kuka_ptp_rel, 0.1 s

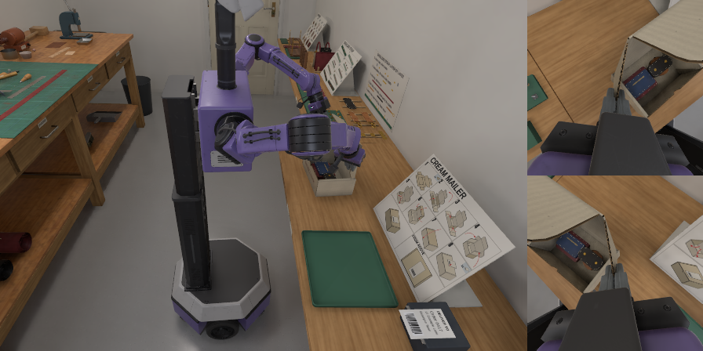R joints 137 47 36 123 -73 -34 24, 503 -127 176, 39 41 -82, 75 -66 2, 6. L joints 133 66 42 125 -74 -47 20, 495 188 174, 40 -40 -83, -72 -69 -2, 6. Torso joints 739. Base. Camera 44 -1055 841, 11 79 -60, 99 -11 5

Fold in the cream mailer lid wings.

R: PTP_REL {A1 1.04, A2 -2.34, A3 -0.38, A4 1.25, A5 -4.95, A6 -0.44, A7 10.56}
R: GRIP(0.0)
L: PTP_REL {A1 0.55, A2 -1.67, A3 -0.40, A4 1.77, A5 -4.96, A6 -0.90, A7 9.88}
L: GRIP(0.0)
